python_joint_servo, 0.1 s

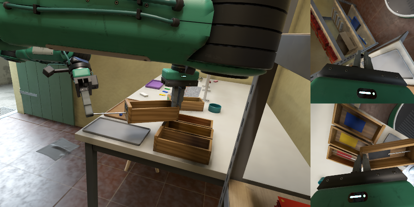R joints 91 80 -96 106 88 -85 -15, 500 -499 121, -1 0 -100, -66 76 0, 6. L joints 69 -4 -87 97 -91 60 -131, 329 -278 102, -38 -54 -75, 58 50 -65, 11. Torso joints 585. Camera -102 -657 358, 87 34 -36, 39 -92 9
right.servo_j([1.584, 1.399, -1.674, 1.855, 1.544, -1.488, -0.257])
right.gripper.move(0.006)
left.servo_j([1.208, -0.066, -1.518, 1.690, -1.587, 1.043, -2.288])
left.gripper.move(0.011)
torso.move(0.585)

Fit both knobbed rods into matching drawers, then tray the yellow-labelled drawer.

right.servo_j([1.585, 1.399, -1.673, 1.853, 1.549, -1.490, -0.259])
right.gripper.move(0.000)
left.servo_j([1.210, -0.118, -1.500, 1.578, -1.553, 1.055, -2.352])
left.gripper.move(0.000)
